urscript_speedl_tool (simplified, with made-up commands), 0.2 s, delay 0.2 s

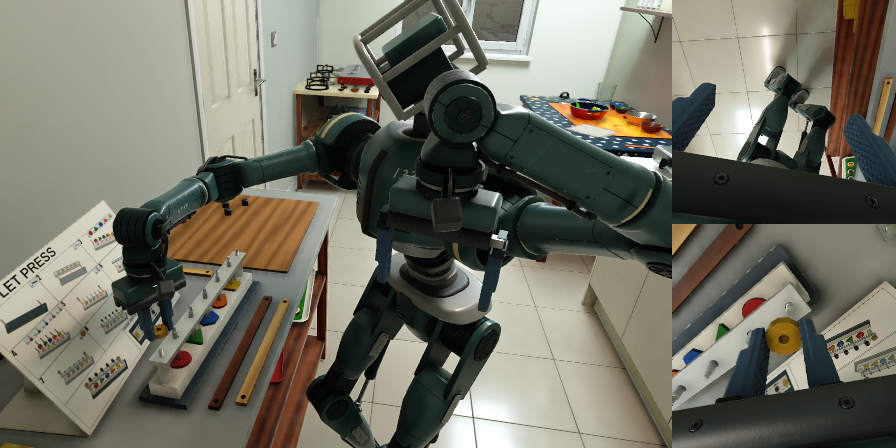R -309 575 668, 1 100 -1, -61 0 -80, 27. L 121 316 455, 0 100 0, -90 0 43, 110. Base. Camera 740, 1 47 88, 100 -3 0

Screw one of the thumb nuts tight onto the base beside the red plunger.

right: speedl(in_tool([0.001, 0.000, 0.003, 0.00, 0.00, 0.00]), a=5)
right: rq_move(252)
left: speedl(in_tool([0.000, 0.000, 0.000, 0.00, 0.00, 0.00]), a=5)
left: rq_move(0)
set_base([0.000, 0.000, 0.00])
